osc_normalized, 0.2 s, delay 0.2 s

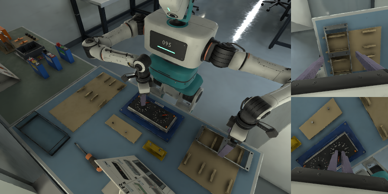R 328 -5 66, 0 0 -100, -68 -73 0, 14. L 280 438 68, 0 0 -100, 100 3 0, 128. Base. Camera 755 340 748, -52 -40 -76, -61 79 1

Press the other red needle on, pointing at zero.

[0.000, 0.002, -0.029, 0.000, 0.000, 0.000, 1.00, 0.000, 0.000, 0.000, 0.000, 0.000, 0.000, -0.99, 0.000, 0.000, 0.000]
